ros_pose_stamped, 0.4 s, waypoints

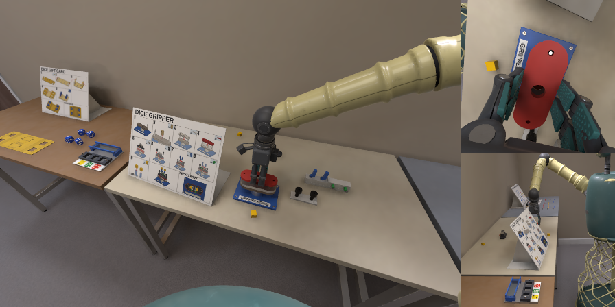R 602 -57 107, 1 0 -100, 98 -22 1, 51. Base. Camera 135 7 606, 76 7 -65, 9 -100 0
pose: {position: {x: 0.6018, y: -0.0573, z: 0.1073}, orientation: {x: 0.781, y: 0.624, z: 0.003, w: 0.003}}
gripper: {position: 0.0511}
base: {forward: 0.0000, left: 0.0000, turn_left: 0.000}

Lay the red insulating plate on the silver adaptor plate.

pose: {position: {x: 0.6023, y: -0.0578, z: 0.0977}, orientation: {x: 0.782, y: 0.624, z: 0.004, w: 0.003}}
gripper: {position: 0.0414}
